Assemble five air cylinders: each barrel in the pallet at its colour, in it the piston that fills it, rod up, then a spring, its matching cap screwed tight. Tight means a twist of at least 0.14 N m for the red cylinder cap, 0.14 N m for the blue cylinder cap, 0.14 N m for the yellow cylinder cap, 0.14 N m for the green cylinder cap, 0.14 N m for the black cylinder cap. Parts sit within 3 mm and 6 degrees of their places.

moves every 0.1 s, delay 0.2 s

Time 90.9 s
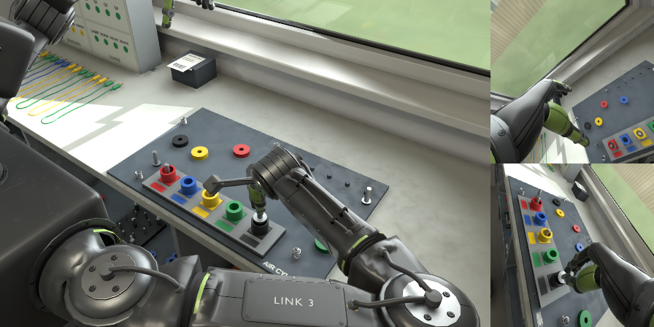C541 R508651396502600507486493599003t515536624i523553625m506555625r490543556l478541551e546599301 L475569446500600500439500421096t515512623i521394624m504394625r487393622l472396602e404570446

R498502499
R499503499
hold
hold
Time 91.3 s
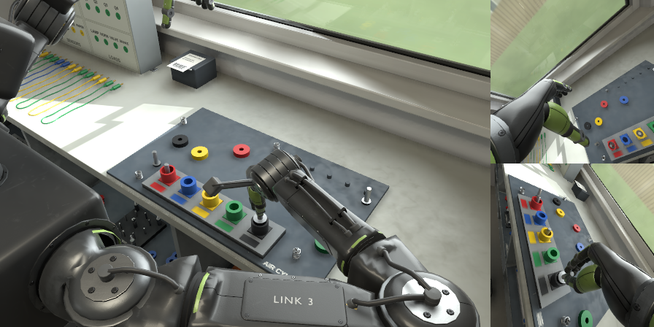C541 R508652396502600507486493599003t515536624i523552625m506554625r490543556l478541551e546599302 L475569446500600500439500421096t515512623i521394624m504394625r487393622l472396602e404570446

R499498500t499510496m500496498
R499495500
R499494500
R499495500
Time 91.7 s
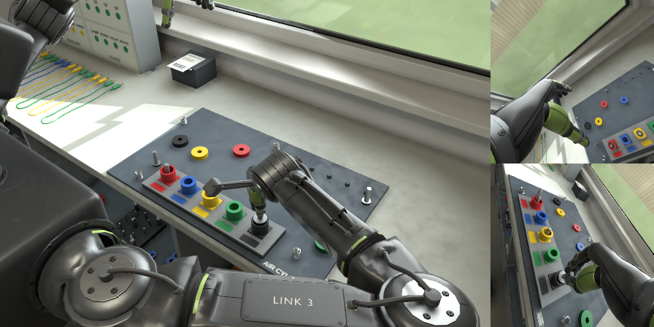C541 R508651396502600507486493599003t515536624i523552625m506555625r490543556l478541551e546598302 L475569446500600500439500421096t515512623i521394624m504394625r487393622l472396602e404570446

hold
R498498499
hold
hold
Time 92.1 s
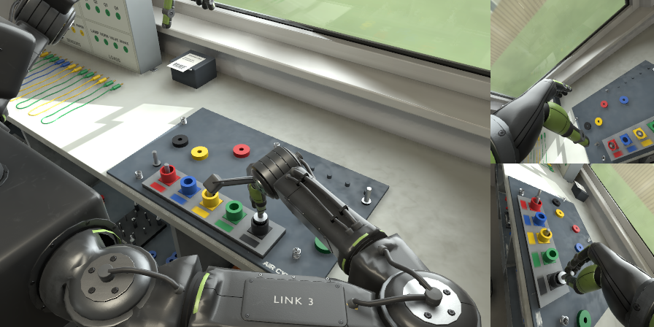C541 R508650396502600507486493599003t515536623i523553625m506555625r490543556l478541551e546598301 L475569446500600500439500421096t515512623i521394624m504394625r487393622l472396602e404570446

R499500499501500501500
R498501498501500502500
R498501498501500502500
R498502499
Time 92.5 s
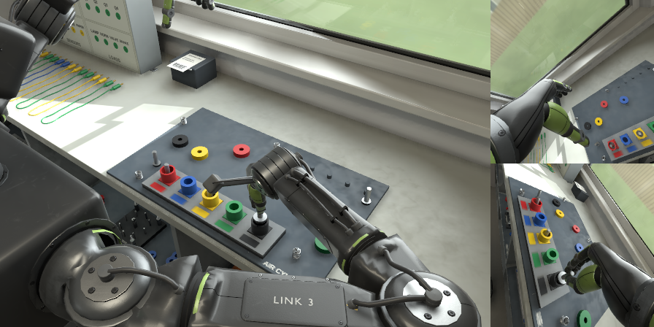C541 R508650396501600508486492599003t515536623i523553625m506555625r490543556l478541551e546598300 L475569446500600500439500421096t515512623i521394624m504394625r487393622l472396602e404570446

R498503499
R498502500
R499502500
Rt501508497m500494497
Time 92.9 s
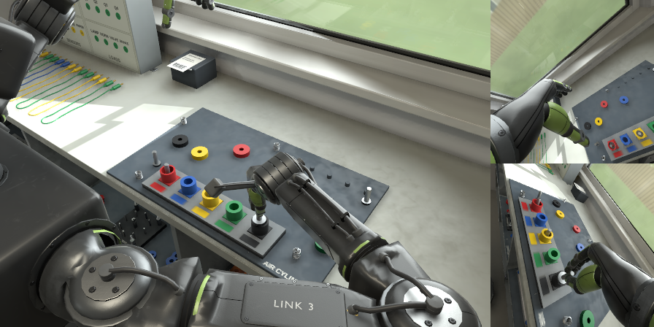C541 R508651395500600509486491599003t515536623i523553625m506555625r490543556l478541551e546599300 L475569446500600500439500421096t515512623i521394624m504394625r487393622l472396602e404570446

R499502499
hold
hold
R498498499
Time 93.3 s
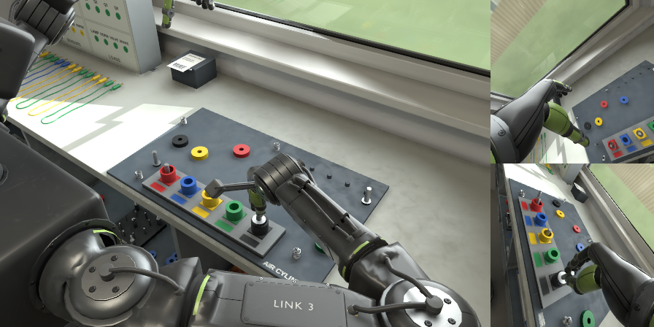C541 R508652395500600509486491599003t515536623i523553625m507555625r490543556l478541551e546599300 L475569446500600500439500421096t515512623i521394624m504394625r487393622l472396602e404570446

R498495499
R499494500
R499494500
hold
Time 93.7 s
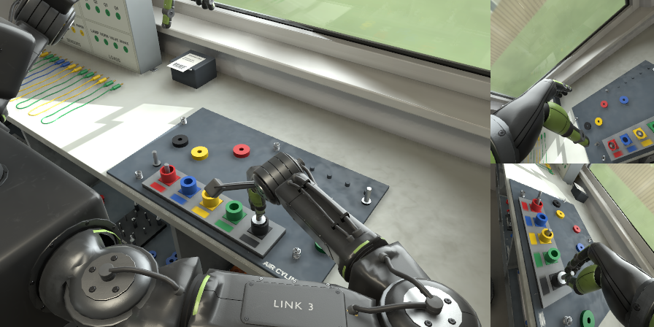C541 R508651395500600508486492599003t515536623i523553625m507555625r490543556l478541551e546599300 L475569446500600500439500421096t515512623i521394624m504394625r487393622l472396602e404570446

hold
hold
R499500501501500499500
R500501501502500498500
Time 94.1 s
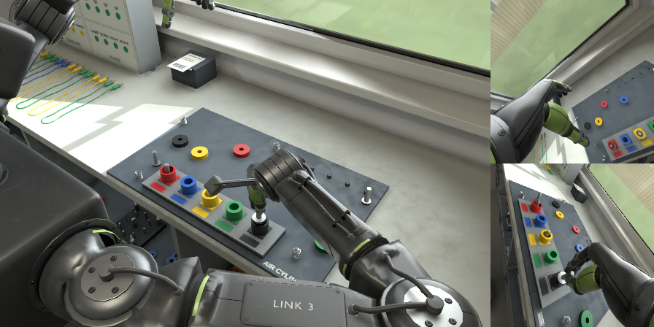C541 R508650395500600508486492599003t515536623i523553625m507555625r490543556l478541551e546599300 L475569446500600500439500421096t515512623i521394624m504394625r487393622l472396602e404570446

R499502500
R499502500
R499503500
R499503500
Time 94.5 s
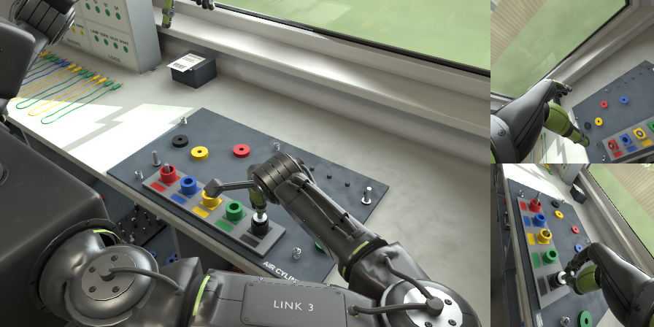C541 R508651396501599510486490599003t515536623i523553625m507555625r490543556l478541551e546599300 L475569446500600500439500421096t515512623i521394624m504394625r487393622l472396602e404570446

R498502500
R498501500
hold
hold
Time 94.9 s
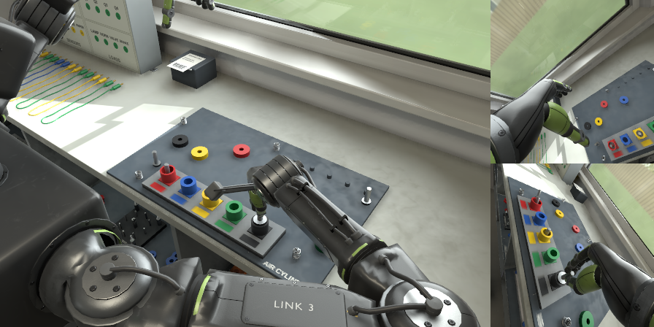C541 R508652396501599510486490599003t515536623i523553625m507555625r490543556l478541551e546600300 L475569446500600500439500421096t515512623i521394624m504394625r487393622l472396602e404570446

hold
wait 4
R499503500
R498507500
R498511500
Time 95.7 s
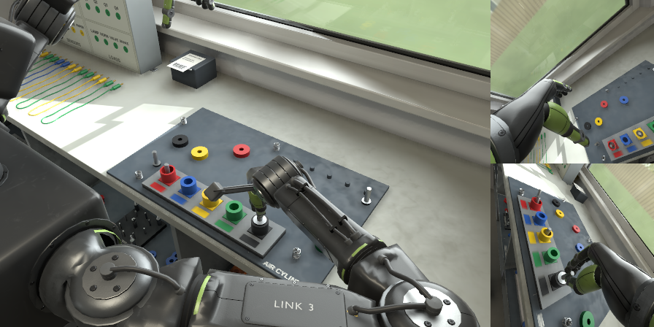C541 R508653396501599510486490599003t515536623i523553625m507555625r490543556l478541551e546600300 L475569446500600500439500421096t515512623i521394624m504394625r487393622l472396602e404570446

R499512500
R499509499
R499504499
hold
